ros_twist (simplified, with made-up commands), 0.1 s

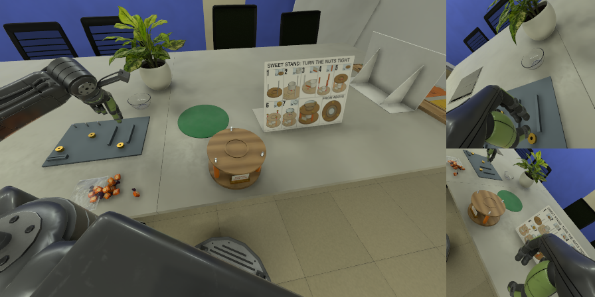R 422 -318 346, -2 -2 -100, 51 86 -3, 36, tips 15 21 125, 23 72 125, 6 73 125, -10 40 66, -22 39 60. L 375 552 152, -1 1 -100, -61 -80 0, 8, tips 15 -34 124, 24 -55 126, 6 -60 125, -10 -40 66, -22 -39 60. Base. Head 20 50. Camera 92 27 510, 60 22 -77, 34 -94 0

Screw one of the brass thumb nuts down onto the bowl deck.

right_twist: {linear: {x: 0.000, y: 0.000, z: 0.000}, angular: {x: 0.00, y: 0.00, z: 0.00}}
right_gripper: {position: 0.036}
right_thumb: {thumb_x: 0.000, thumb_y: 0.000, thumb_z: 0.000}
right_index: {index_x: 0.000, index_y: 0.000, index_z: 0.000}
right_middle: {middle_x: 0.000, middle_y: 0.000, middle_z: 0.000}
right_ring: {ring_x: 0.000, ring_y: 0.000, ring_z: 0.000}
right_little: {little_x: 0.000, little_y: 0.000, little_z: 0.000}
left_twist: {linear: {x: -0.077, y: 0.079, z: -0.180}, angular: {x: 0.00, y: 0.00, z: 0.52}}
left_gripper: {position: 0.041}
left_thumb: {thumb_x: 0.000, thumb_y: 0.000, thumb_z: 0.000}
left_index: {index_x: -0.005, index_y: -0.011, index_z: -0.005}
left_middle: {middle_x: 0.000, middle_y: 0.000, middle_z: 0.000}
left_ring: {ring_x: 0.000, ring_y: 0.000, ring_z: 0.000}
left_little: {little_x: 0.000, little_y: 0.000, little_z: 0.000}
cmd_vel: {linear: {x: 0.000, y: 0.000}, angular: {z: 0.00}}
head: {pan: 0.00, tilt: 0.00}
